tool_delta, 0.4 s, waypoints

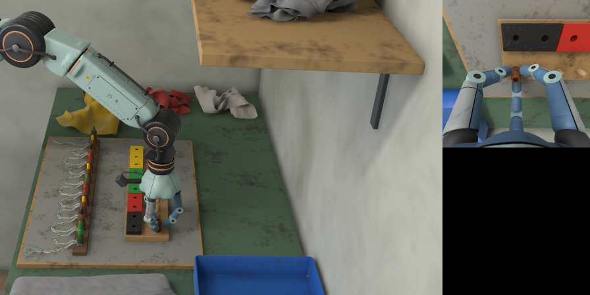R -64 1009 1379, 1 100 0, 42 0 91, 18, tips 0 -18 146, 15 7 146, -14 9 146. Base. Camera 1861, 4 50 87, 100 -8 0

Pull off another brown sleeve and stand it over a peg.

R510494471500500500506t500498500i503503500m496502500
